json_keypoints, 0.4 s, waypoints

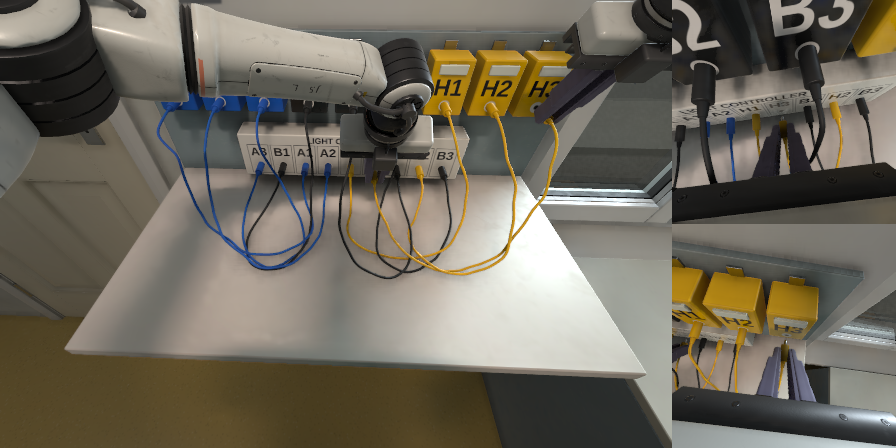R 616 -306 192, 50 2 -86, 2 -100 -1, 12. L 610 -41 61, 50 1 -87, 1 -100 0, 12. Base. Camera 150 5 408, 69 4 -73, 6 -100 0
{"right": {"points": [555.5, -308.3, 296.1, 615.7, -290.5, 192.6, 616.3, -322.4, 192.4]}, "left": {"points": [550.6, -41.8, 165.4, 610.5, -57.0, 61.4, 610.0, -25.2, 61.3]}, "base": [0.0, 0.0, 0.000]}

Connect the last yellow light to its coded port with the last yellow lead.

{"right": {"points": [561.7, -307.0, 296.6, 621.2, -295.9, 192.5, 621.6, -316.3, 192.5]}, "left": {"points": [555.6, -41.5, 165.3, 615.6, -50.8, 61.3, 615.3, -30.6, 61.2]}, "base": [-0.1, 0.0, 0.000]}
